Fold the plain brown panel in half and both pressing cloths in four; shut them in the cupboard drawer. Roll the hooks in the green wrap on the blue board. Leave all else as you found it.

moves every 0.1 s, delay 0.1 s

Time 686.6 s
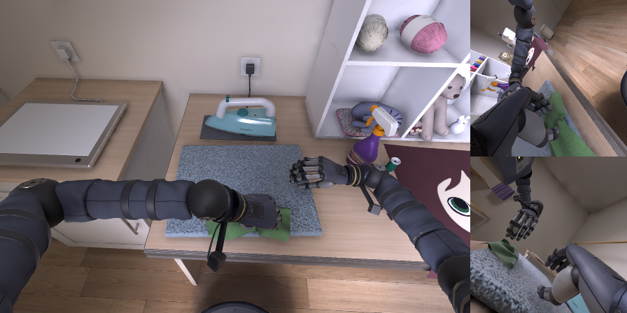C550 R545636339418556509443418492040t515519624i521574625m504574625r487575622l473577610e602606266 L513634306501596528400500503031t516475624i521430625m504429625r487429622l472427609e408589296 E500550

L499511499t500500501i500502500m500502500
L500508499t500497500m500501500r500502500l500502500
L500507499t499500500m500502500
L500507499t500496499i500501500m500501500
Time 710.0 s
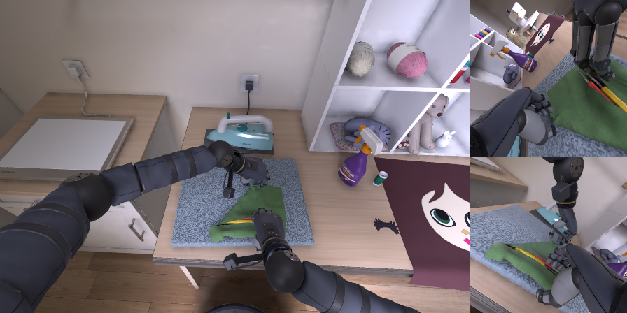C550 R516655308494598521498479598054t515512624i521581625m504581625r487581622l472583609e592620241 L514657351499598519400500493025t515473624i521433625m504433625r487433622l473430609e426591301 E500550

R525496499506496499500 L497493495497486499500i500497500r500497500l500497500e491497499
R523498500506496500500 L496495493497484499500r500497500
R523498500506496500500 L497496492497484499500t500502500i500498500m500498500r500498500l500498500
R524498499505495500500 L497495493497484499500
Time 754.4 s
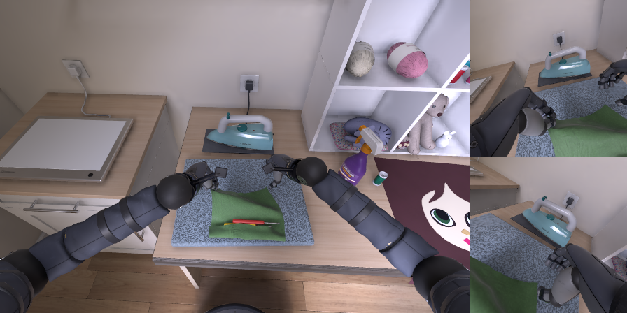C550 R527652354476597502491496599044t515517624i521576625m504576625r487576622l473579609e594611267 L482641339537592511521503402000t516460625i522448626m504452625r487453622l472451609e400608270 E500550

R496503496500494500500 L499494487501500499500
R496502497500494500500 L499494487500500498500
R497502497500494500500 L499494488
L500497491500500499500
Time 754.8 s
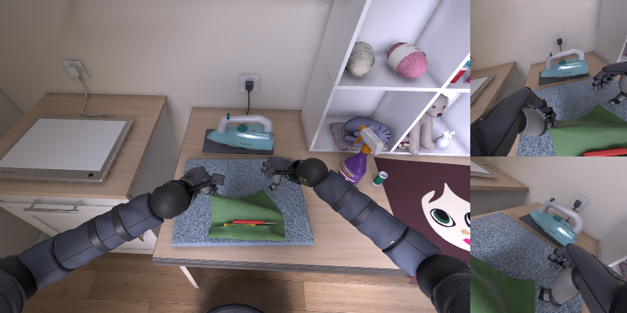C550 R526653352476597500482496598044t515517624i521576625m504576625r487576622l473579609e595610268 L482638333539592512521504402000t516460625i522448626m504452625r487453622l472451609e397608267 E500550

R499501499
hold
hold
hold
R503498500502503501500 L500504509499500500500
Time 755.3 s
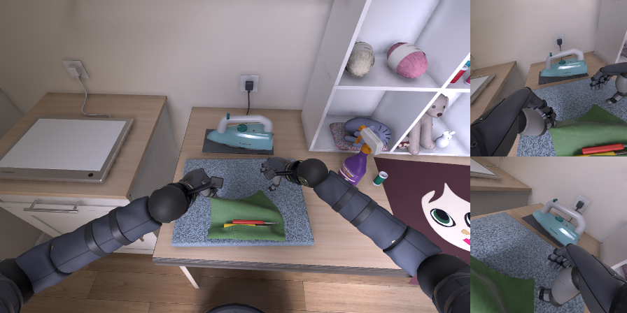C550 R526654352476597499480496598044t515517624i521576625m504576625r487576622l473579609e596610268 L482638332539591512521504402000t516460625i522448626m504452625r487453622l472451609e396608266 E500550

R505496501503505502500 L500509518498500501500
R506495502504507502500 L500511523497500501500
R506496502504507502500 L500511522497500500500
R504496501505507501500 L500513521498500500500
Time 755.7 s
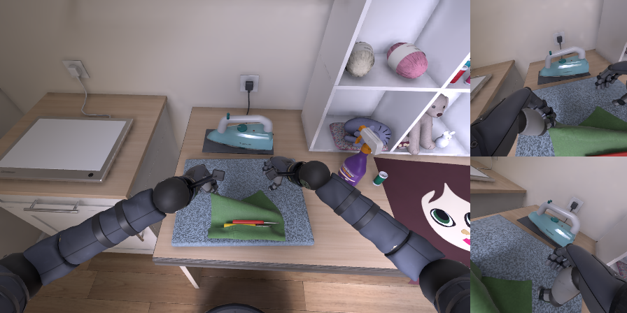C550 R527652353474596504486492599044t515517624i521576625m504576625r487576622l473579609e596611265 L482641338538592509521501402000t516459625i522448626m504452625r487453622l472451609e398608269 E500550

R504497501505507500500 L500516519498500500500e506499509
R503497502505507500500 L499517518498500500500e506498509
R502498502504507500500 L499516518498500500500
R501499501503505500500 L500515513
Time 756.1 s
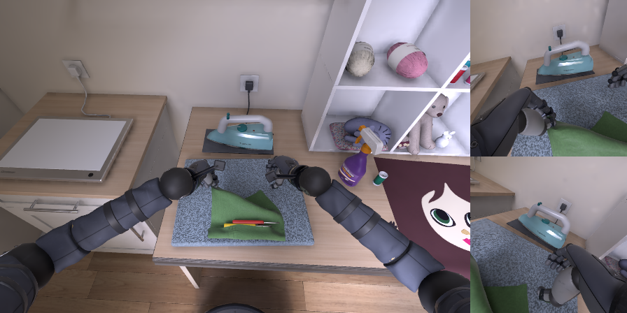C550 R529651354474595514497485599044t515517624i521576625m504576625r487576622l473579609e595614261 L482647346538592506521498402000t516459625i522448626m504452625r487453622l472451609e401607273 E500550

R499502500502504500500 L500513509
R498502501502503500500 L501512506
R498503501502503500500 L500512506
R498503501502503500500 L500512507
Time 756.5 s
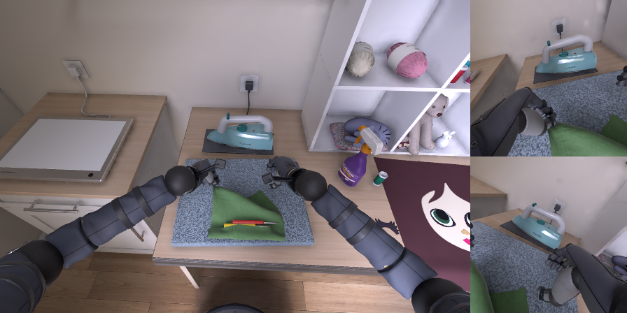C550 R529651354475595519503481598044t515517624i521576625m504576625r487576622l473579609e592616259 L482653351538592505521496402000t516459625i522448626m504452625r487453622l472451609e404608274 E500550

R498503501502503500500 L500511507
L500506504
hold
hold
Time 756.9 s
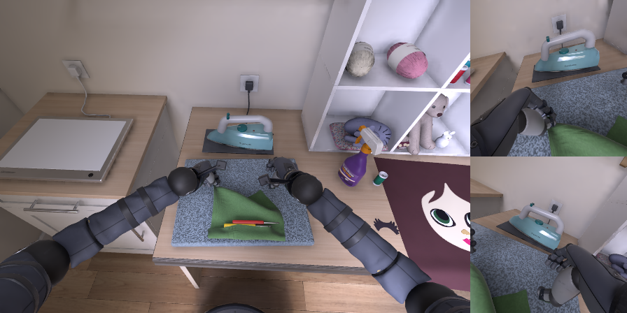C550 R528652355475594523507478597044t515517624i521576625m504576625r487576622l473579609e589618257 L482658353538592505521496402000t516459625i522448626m504452625r487453622l472451609e406609274 E500550

hold
L500500500
R498501500499498499500t500497500i500503500m500504500r500504500l500504500
R495503500498495497500
R493504501498493496500t500494500i500506500m500506500r500507500l500506500
R492503501497491496500
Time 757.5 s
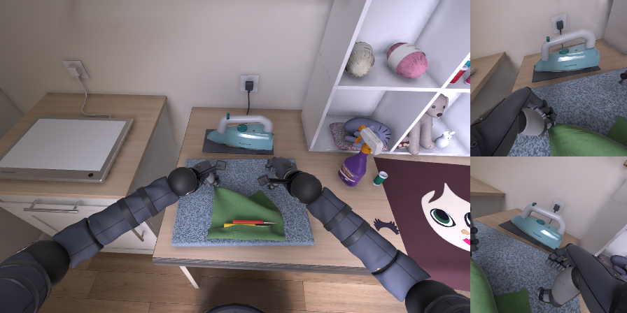C550 R527653355477595520503480598048t515515624i521578625m504579625r487579622l473582609e590617259 L482658353538592505521497402000t516459625i522448626m504452625r487453622l472451609e406609275 E500550

R492503501497491496500t500493500i500507500m500506500r500506500l500506500
R493504501498491496500r500504500
R492504501498491496500t501494500i500506500m500506500r500506500l500504500
R492504501497492495500t501495500i499505500m500505500l500503499
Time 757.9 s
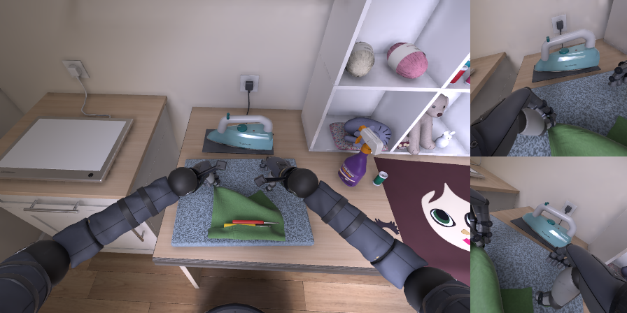C550 R524655355480597514489483598062t514508624i522586625m504586625r487586622l473589609e590615264 L482658353538592505521497402000t516459625i522448626m504452625r487453622l472451609e406609274 E500550

R492504502497492496500t500494500i499506500m500506500r500506500l500505498
R492506503498491496500t500495500i500505500m500505500r500505500
R492507503498491496500t500494500i500505500m500506500r500506500l499506497
R491507503498491496500t500494500i500505500m500505500r500505500l499506498
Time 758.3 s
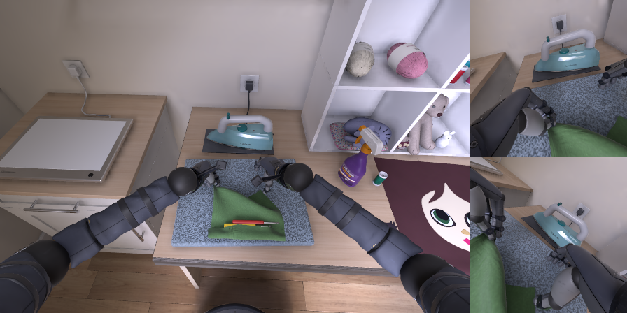C550 R520657356486599508474489596077t515501624i521593625m504593625r487594622l473593608e589612271 L482658353538592505521497402000t516459625i522448626m504452625r487453622l472451609e406609274 E500550

R491508503498491496500t500494500i500506500m500506500r500506500l499507497
R491508503498491497500t500495500i500505500m500505500r500505500l499506497
R492507502499492497500t500496500i500504500m500505500r500505500l500504498
R495506501499495498500
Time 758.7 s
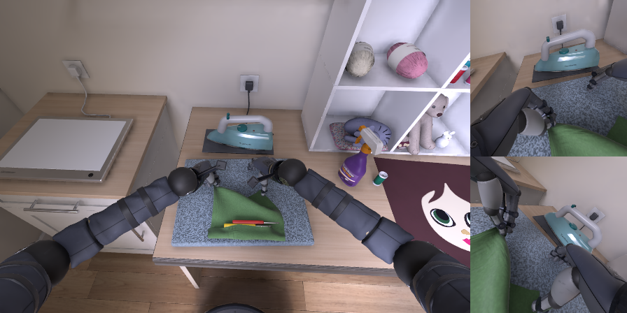C550 R517660357490599503463493593090t515494624i521600625m504600626r487600622l472599605e587610275 L482658353538592505521497402000t516459625i522448626m504452625r487453622l472451609e406609275 E500550

R497505501499497498500t500498500i500502500m500502500r500502500l500503498
R498505501500498498500
R498505500500498499500
hold
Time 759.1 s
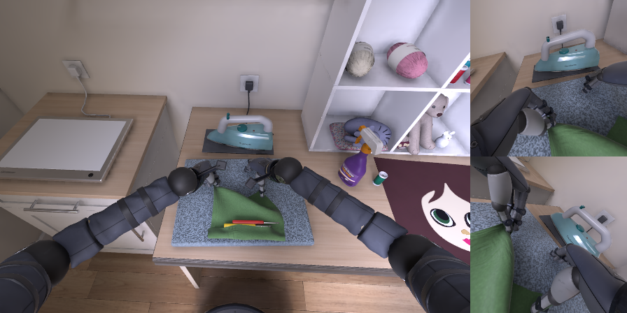C550 R516663357493600502457495590096t515491624i521603625m504603626r487603622l473600605e585610277 L482658353538592505521497402000t516459625i522448626m504452625r487453622l472451609e406609275 E500550

hold
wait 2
R502501501t501500500
R504501502501501500500
R507500502
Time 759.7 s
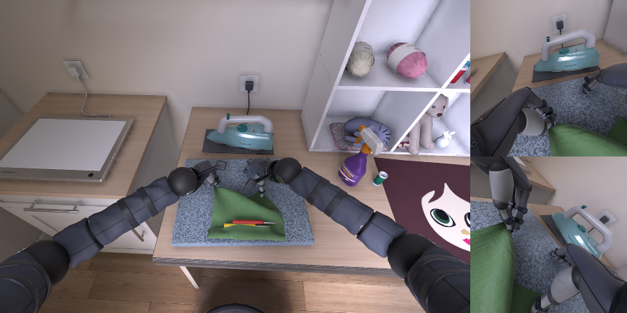C550 R516663358493600502456496590096t516490624i521603625m504603626r487603622l473599605e585610277 L482658353538592505521497402000t516459625i522448626m504452625r487453622l472451609e406609275 E500550

R508500502
R508501503t498501500
R508501504
R509501504500501500500
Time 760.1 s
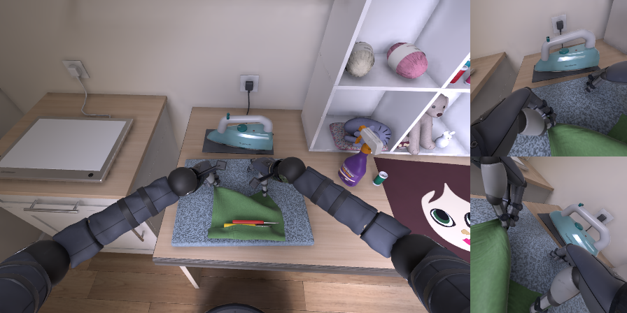C550 R519663359493600502457495590096t517490624i521603625m504603626r487603622l473599605e587609277 L482658353538592505521497402000t516459625i522448626m504452625r487453622l472451609e406609275 E500550

R509501503e506496501
R508501503t497501500
R507501502
R507500501
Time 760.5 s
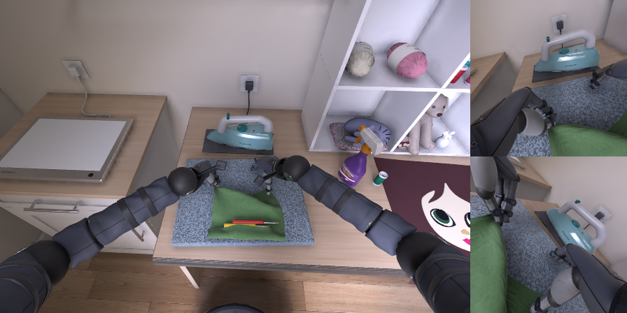C550 R523663360493600502458495591096t516491624i521603625m504603626r487603622l473599605e589607278 L482658353538592505521497402000t516459625i522448626m504452625r487453622l472451609e406609275 E500550

R507500501
R507501501
R507501501
R507501501t499500499
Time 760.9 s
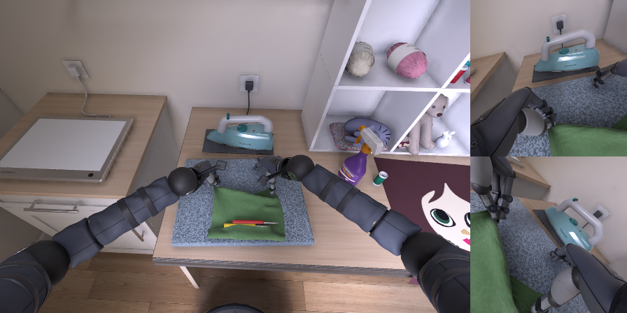C550 R525663360493600502458495591096t515491624i521603625m504603626r487603622l473599605e590607277 L482658353538592505521497402000t516459625i522448626m504452625r487453622l472451609e406609275 E500550

R507501501
R507500501
Rt499502500
R501500500t500504501
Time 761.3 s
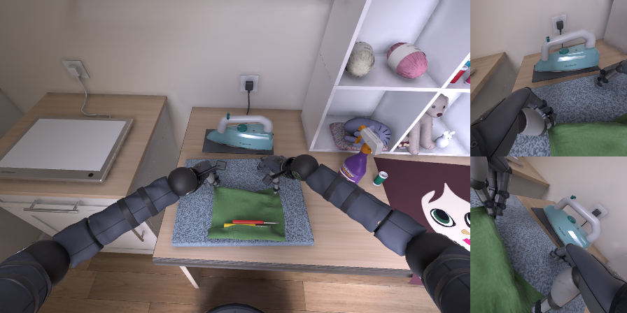C550 R528664361493600502458495591096t514491623i521603625m504603626r487603622l473599605e592606277 L482658353538592505521497402000t516459625i522448626m504452625r487453622l472451609e406609274 E500550

Rt501500501
hold
hold
L500497499501498498500
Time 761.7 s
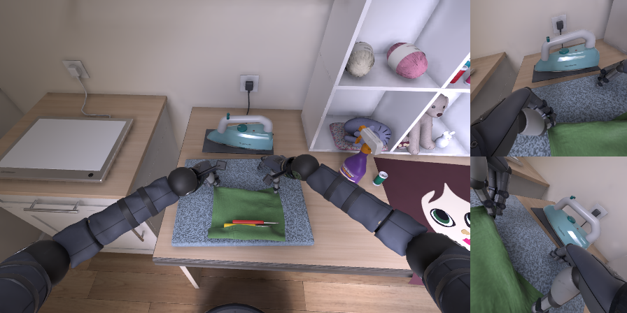C550 R528663361493600502458495590095t514492624i521603625m504603626r487603622l473599605e592606277 L482658353538592505521497402000t516459625i522448626m504452625r487453622l472451609e406609275 E500550

Rt502499500 L499494497501497496500
L499493496501496495500
Rt502500499 L499493495501496495500
L499493496502496495500
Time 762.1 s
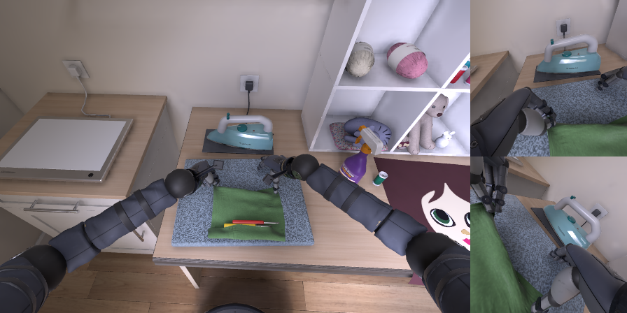C550 R528663361494600502458495590096t515492624i521603625m504603626r487603622l473599605e592606277 L482655352543590508525497403000t516459625i522448626m504452625r487453622l472451609e405610272 E500550

Rt502501500 L499493496502496496500
Rt501503501 L499493496501496496500
L499493496501496495500
L499493496501496495500
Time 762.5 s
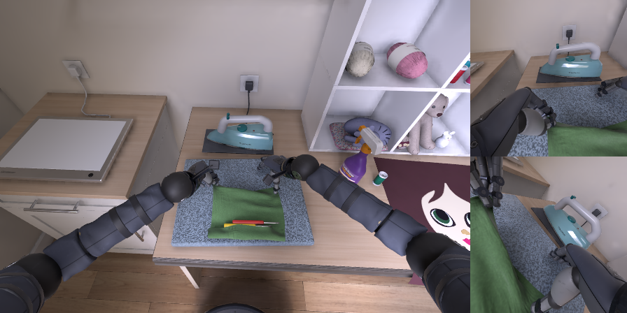C550 R528663361493600502458496590095t515492624i521603625m504603626r487603622l473600605e592606277 L482652351549586513531497405000t516459625i522448626m504452625r487453622l472451609e403612268 E500550

L499493496501497496500e495500495
L499496498501498498500
hold
hold
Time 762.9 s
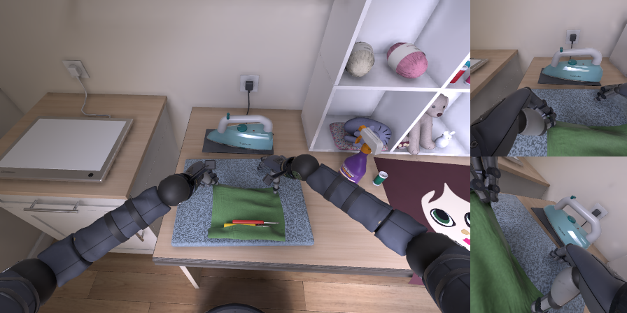C550 R528663361493600502458496590094t516493624i521603625m504603626r487603622l473600605e592606277 L481650350552584516534497406000t516459625i522448626m504452625r487453622l472451609e402612267 E500550

hold
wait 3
R499501498501495500500t500504502i500499500r500496500l499499501 L501498499500500499500
R497501495501489499500t499504501i500497500m500496500r500497500l499498501 L501497497500500498500
R497501494501487499500t499503500r500496500 L501497497
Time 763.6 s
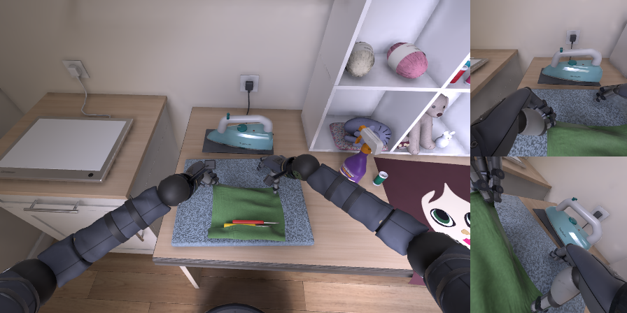C550 R528663360494600502453495588092t516494625i521600626m504603626r487601622l472599605e593606277 L482649349553583516534497406000t516459625i522448626m504452625r487453622l472451609e402612267 E500550

R497502494501487499500i500497499m500496500r500496500l500498501 L501497497501500499500
R498502494501487499500i500498498m500496499r500496500 L501496497501500498500
R498503494501486498500t500503499i500495498m500496500r500496500 L501497497
R498503494501486498500t500501499i500499499m500495500r500496500l500497501 L501498498500500499500
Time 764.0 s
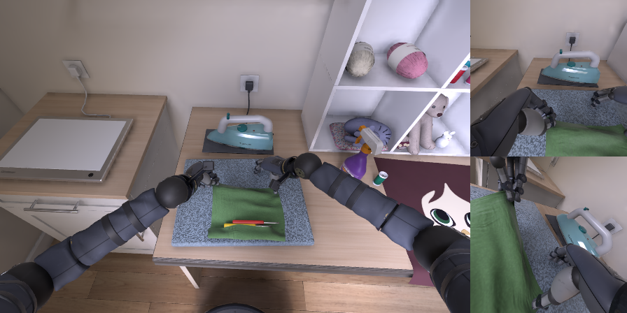C550 R526663358496600502437495577082t516497625i521594626m504597625r487597622l472597606e595603279 L482648348555582517534497406000t516459625i522448626m504452625r487453622l472451609e402612265 E500550

R499502494501486498500t499504500i500496500m500495500r500496500l500496502 L501498499
R499502494501486499500t500505500m500495500r500496500l500498501 L501498499500500499500
R500502493501486499500i500494500m500495500r500496500l500494502 L501498498
R500502493502486498500t499505500m500495500r500496500l500497501 L501498498
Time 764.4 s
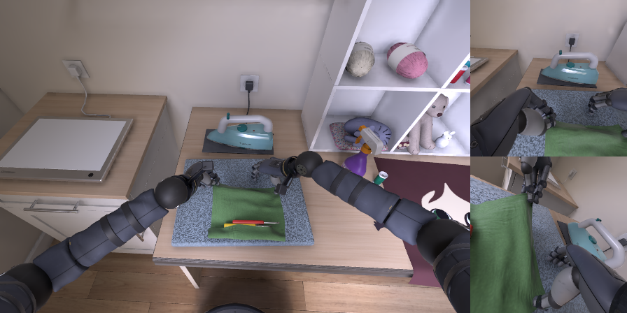C550 R525663355498600503421497561072t516502624i521589625m504590625r487591622l472593608e596600281 L483647347556581517534496406000t516459625i522448626m504452625r487453622l472451609e401612265 E500550

R500502494502486498500t499505500i500497500m500495500r500496500l500496501 L501499499501500499500
R500502495502486499500t499502500i500499500m501500500r500495500l500497500
R500502495502487499500t499505500i500497500m500499500r500493500l500493500 L500500500500500500500
R500502496502488499500t499503500i500498500m500498500r500498500l500499500
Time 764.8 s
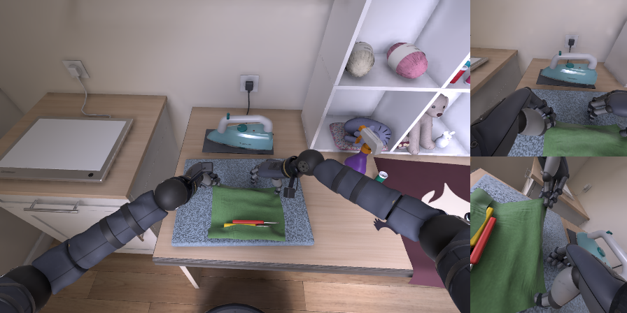C550 R525663353500600505411497546066t516505624i521586625m504587625r487586622l473587609e597598282 L483646347556581518534497406000t516459625i522448626m504452625r487453622l472451609e401612264 E500550

R500502496502489499500t499504500i500498500m500498500r500496500l500496500
R500502498501493500500t499510500i500495500m500496500r500496500
Rt499503500i500498500m500499500r500497500l500497500
Rt498502500i500502500r500504500l500502500
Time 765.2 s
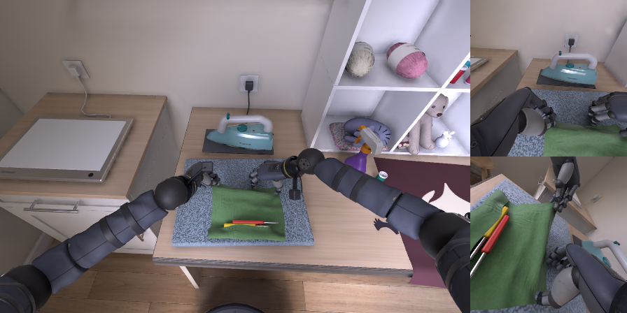C550 R525664352501600507406498535058t516509624i521581625m504584625r487580622l473582609e597598283 L483646347556581517534497406000t516459625i522448626m504452625r487453622l472451609e401612264 E500550

R499502500t498500500m500501500
hold
Rl500502500
R500502500500498501500t499502500i500499500m500499500r500499500
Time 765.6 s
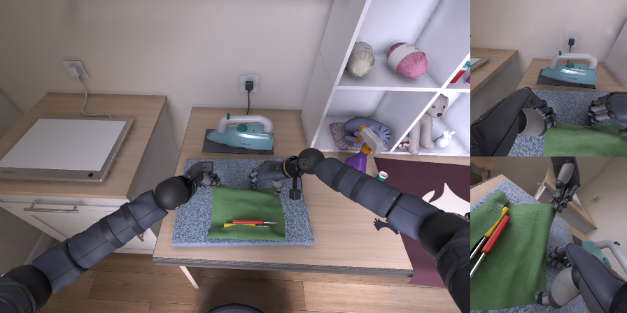C550 R525664352501600507406498535060t516508624i521584625m504584625r487585622l473585609e597598283 L483646347556581517534497406000t516459625i522448626m504452625r487453622l472451609e401612264 E500550

R501501498501494501500t499503500 L501502502
R501501497501491502500t499504500i500498500r500494500l500495500 L501504503499500501500
R501501497500490502500t500510500i500495500m500498500r500494500l500494500 L501505503
R500501498499493499500t500515499i500493500m500496500 L501505502500500502500
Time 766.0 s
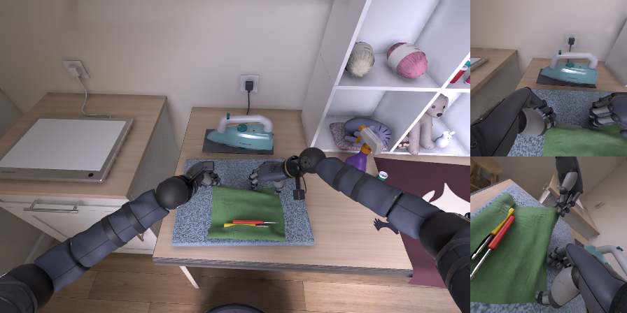C550 R525663351499600508403497526058t516510624i521583625m504583625r487581622l473583609e597598283 L483647348556581517534496406000t516459625i522448626m504452625r487453622l472451609e402612265 E500550

R498500499498499494500t500515499i500493500m500495500r500497500l500497500 L500505503500500502500
R497498500498503490500t499496500i500502500m500499500r500503500l500503500 L500506504499501502500
R498496500498505489500m500502500 L500506504499501502500
R498497499498508491500t499491500m500501500r500503500l500503500e497492509 L500504503499501502500
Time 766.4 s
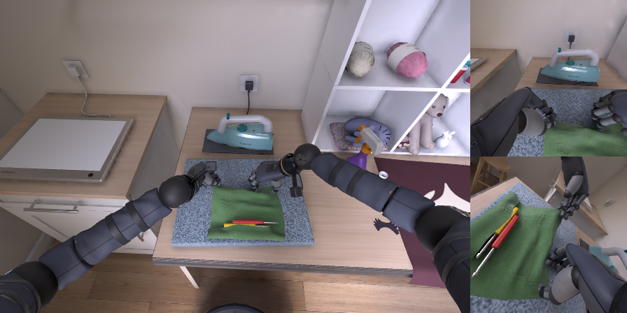C550 R525663350509599505403507525045t515518624i521578625m504580625r487580622l473582609e595596285 L483650349553583516533496406000t516459625i522448626m504452625r487453622l472451609e403613266 E500550

R498498498498512496500 L500502502499501502500
R498499498498516499500t500501500i500499500m500499500r500499500l500499500 L501501501500501502500
R498500497498517500500 L501501500500501501500
R498499498499517500500t501503500r500494500l500494500 L500501500500501501500
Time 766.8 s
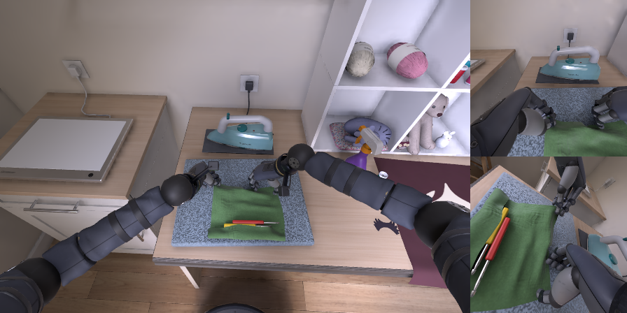C550 R524662349515599499411514543052t515513624i521580625m504580625r487581622l473583609e595595287 L483651349551585514532497405000t516459625i522448626m504452625r487453622l472451609e404612267 E500550

R498499498499517500500t501507500i500497500m500498500 L500501501499501501500
R498500497499517499500t500502500i500499500m500499500r500495500 L500501501499501501500
R498500497499517499500t500506500i500496500m500497500r500497500l500497500 L500501501500501502500
R498500497499517500500t500498500i500499500m500498500r500502500l500502500 L500502501500501502500
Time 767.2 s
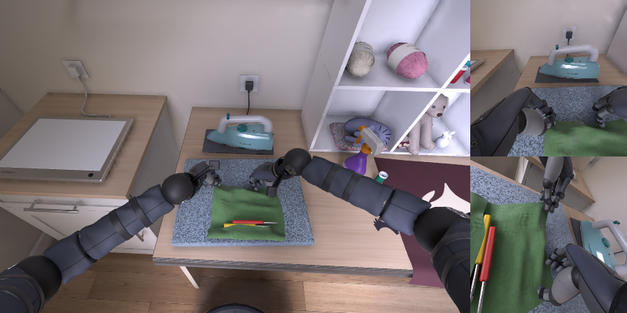C550 R524662348515599494424516563045t515518624i521578625m504579625r487575622l473577609e595597285 L483651350550586513531496405000t516459625i522448626m504452625r487453622l472451609e404612268 E500550

R498500497498517500500t500498500m500499500
R498500498499516500500t500498500m500499500 L500501500500501501500
R498500498501515501500
R499501498502515503500i500499500r500499500l500499500
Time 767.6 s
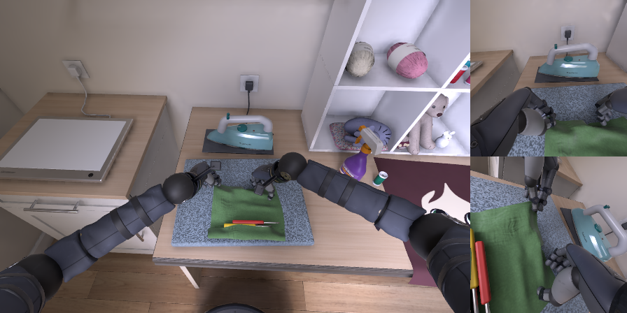C550 R523662347512599489442516580045t515517624i521577625m504577625r487577622l473579609e593600283 L483652350549587512529497404000t516459625i522448626m504452625r487453622l472451609e404612269 E500550

R498501498502514503500
R499501498502514503500t500503500m500499500r500494500l500494500
R498500498502514503500t500508500i500497500m500498500
R498500499502514503500t500502500i500499500m500499500
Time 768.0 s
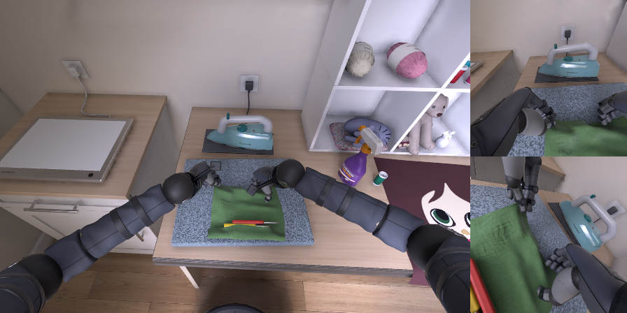C550 R522663346505599490460511591042t515519624i521576625m504576625r487574622l473575609e593603280 L483652350549587512529497404000t516459625i522448626m504452625r487453622l472451609e404612269 E500550

R497501498502514502500t500499500r500503500l500503500e496507495
R498501498502514502500i501500500m500499500r500503500
R498501499502514503500
R499501499501511502500i500499500
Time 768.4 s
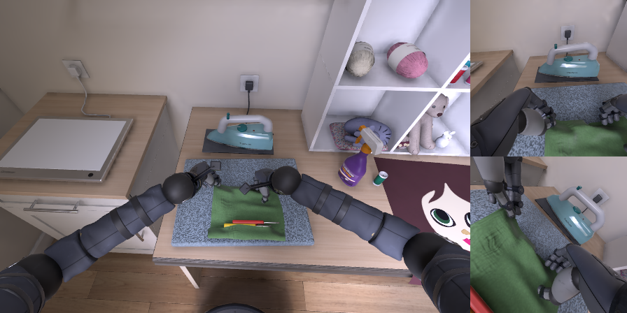C550 R521663345499600492479507598040t515519624i521575625m504575625r487574622l473577609e591607277 L483652350549587512529497404000t516459625i522448626m504452625r487453622l472451609e404612269 E500550

R499500499500505501500
hold
R500500500500500500500
hold
R500500499t500497500i500503500m500503500r500504500l500503500 Lt501481493i498512496m500505498
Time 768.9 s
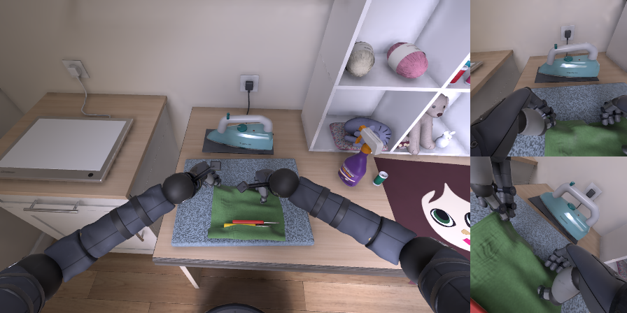C550 R520663345497600493486506599039t515519624i521574625m504574625r487574622l473577609e590609275 L483652350549587512529497404000t516459625i522448626m504452625r487453622l472451609e404612269 E500550

R501500498500501500500 Lt501480492i498513495
R502500497499502500500t500494500i500506500m500506500r500506500l500505500
R502500496499503501500 Lm501504497
R502499496499503501500t500494500i500506500m500506500r500506500l500504500
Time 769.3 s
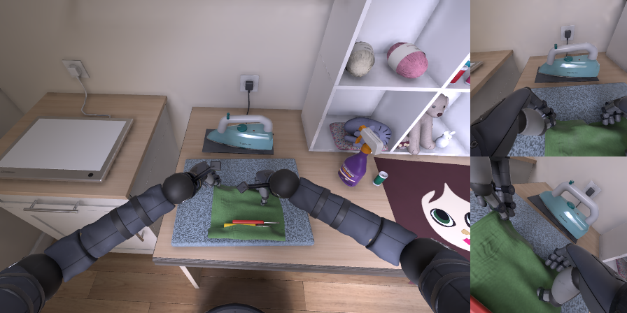C550 R521663344497600492488507599049t515515624i521579625m504579625r487580622l473582609e590609275 L483652350549587512529497404000t515459625i522448626m504453625r487453622l472451609e404612269 E500550

R502499497499502500500l500504500
R502500497499502500500t500494500i500506500m500506500r500506500l500504500
R502500497499502501500
R502500497500502501500t500494500i500506500m500506500r500505500l500502500 L500500501
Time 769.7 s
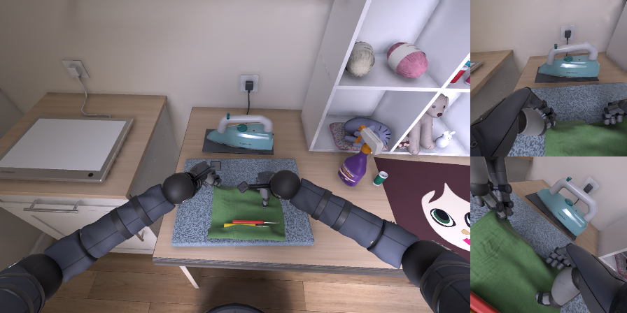C550 R521663343496600491492508599061t515509624i521585625m504585625r487586622l473587609e591609274 L483652350549587512529497404000t515459625i523448626m504452625r487453622l472451609e404612269 E500550

R502500497501502500500m500505500l500502500 L500500501499500500500
R501500496501502500500t500494500i500505500m500506500r500505500l500504499
R501501496501502500500t500496500l500505499 L499500501499501500500
R502501496502502500500t500495500i500505500m500505500r500505500l499507497
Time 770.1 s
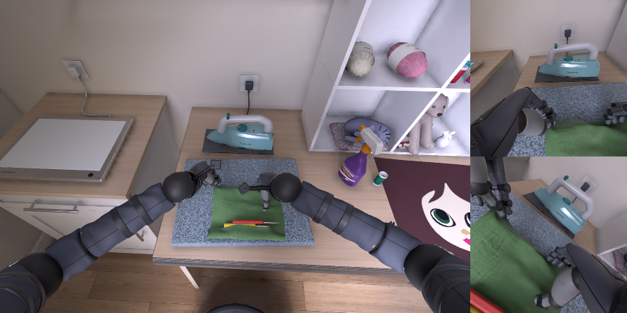C550 R522663341495600492495507600074t515502624i521591625m504592625r487592622l473591609e591610272 L483652350549587511529496404000t515459625i523448626m504452625r487453622l472451609e404611269 E500550

R502501497502502500500m500504500 L499501500
R502501497502502500500t500495500i500505500m499507500r500505500l499506497 L500501500500501499500
R502501496502502500500m499506500
R501501496502501500500m499505500 L499500501499500500500
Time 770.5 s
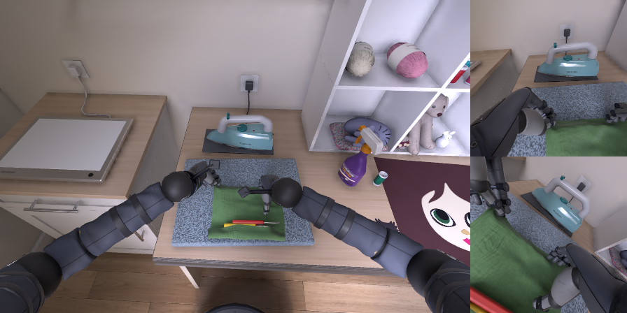C550 R523663340495600496498504600085t515497624i521597625m504598625r487597622l473594607e592611270 L483652351549586510528495404000t515459625i523448626m504452625r487453622l472451609e404611269 E500550

R501501498503501500500 L499500502
R501502499504501500500m500501500
R500502499504501500500m500498500 L500501502
R500502500503501500500t500502500m501500500r500496499l500499500 L499501502
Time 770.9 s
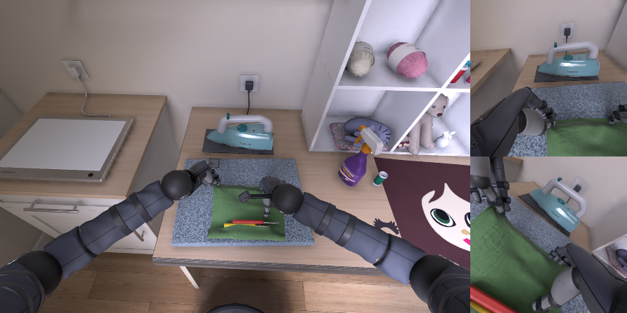C550 R523663339495600501499499600089t515496624i521598625m504601625r487598622l473596607e593612268 L483652351549587509528494404000t515459625i523448626m504452625r487453622l472451609e404611270 E500550

R500501501t500507501i500497500m500498500 L499500503
R500501502t501514502i500493501m500497501 L500500504
R500501503t501520501i500490501m500494500r500499500 L500501504
R500501504501500500500t501519501m500495500r500499500l499503499 L500501504
